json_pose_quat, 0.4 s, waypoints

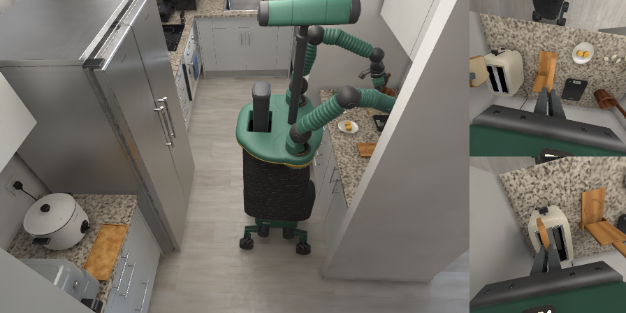R 574 -163 1221, 30 3 -95, -8 100 0, 6. L 494 125 1324, 31 0 -95, 1 100 0, 7. Base. Camera -87 -1283 2352, -11 66 -74, 99 12 -5
{"right": {"position": [0.574, -0.163, 1.221], "rotation": [0.150, -0.040, 0.988, 0.008], "gripper": 0.006}, "left": {"position": [0.494, 0.125, 1.324], "rotation": [0.158, 0.005, 0.987, -0.001], "gripper": 0.007}, "base": [0.000, 0.000, 0.000]}

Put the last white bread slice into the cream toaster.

{"right": {"position": [0.656, -0.166, 1.208], "rotation": [0.157, -0.049, 0.986, 0.006], "gripper": 0.008}, "left": {"gripper": 0.008}}
